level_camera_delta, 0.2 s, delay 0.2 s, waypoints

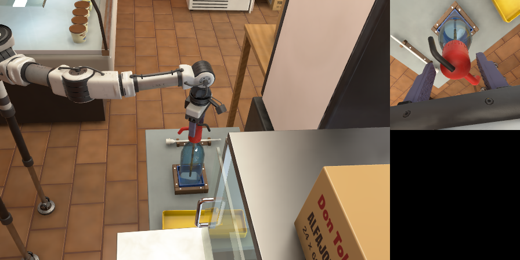R 78 888 902, 0 100 0, -41 0 -91, 64. Camera 1196, 6 71 71, 100 -8 0

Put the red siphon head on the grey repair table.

R500463500499596500500
